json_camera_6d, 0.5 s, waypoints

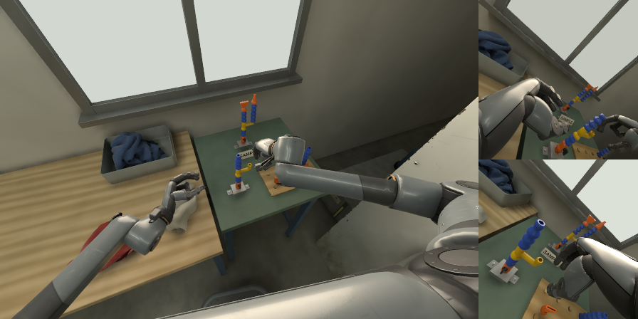R 87 7 713, 3 56 83, -37 -77 53, 40, tips 16 19 124, 26 75 125, 6 75 125, -13 40 67. L -143 79 641, 85 -27 45, 50 67 -55, 33, tips 17 -22 124, 26 -72 125, 6 -72 125, -13 -40 67. Base. Head -10 51. Camera 1542, 0 -63 -78
{"right": {"position": [0.087, 0.007, 0.713], "rotation": [-0.929, 0.320, -0.185, -0.368, -0.766, 0.527], "gripper": 0.040, "thumb": [0.016, 0.019, 0.124], "index": [0.026, 0.075, 0.125], "middle": [0.006, 0.075, 0.125], "ring": [-0.013, 0.040, 0.067]}, "left": {"position": [-0.143, 0.079, 0.641], "rotation": [0.151, -0.691, -0.706, 0.505, 0.668, -0.546], "gripper": 0.033, "thumb": [0.017, -0.022, 0.124], "index": [0.026, -0.072, 0.125], "middle": [0.006, -0.072, 0.125], "ring": [-0.013, -0.040, 0.067]}, "base": [0.000, 0.000, 0.000], "head": [-0.175, 0.888]}

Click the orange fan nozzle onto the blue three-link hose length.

{"right": {"position": [0.172, 0.059, 0.806], "rotation": [-0.890, 0.370, -0.268, -0.457, -0.728, 0.512], "gripper": 0.040, "thumb": [0.017, 0.019, 0.124], "index": [0.026, 0.075, 0.125], "middle": [0.006, 0.075, 0.125], "ring": [-0.013, 0.040, 0.067]}, "left": {"position": [-0.143, 0.079, 0.641], "rotation": [0.151, -0.691, -0.707, 0.505, 0.668, -0.546], "gripper": 0.033, "thumb": [0.017, -0.022, 0.124], "index": [0.025, -0.072, 0.125], "middle": [0.006, -0.072, 0.125], "ring": [-0.013, -0.040, 0.067]}, "base": [0.000, 0.000, 0.000], "head": [-0.178, 0.888]}
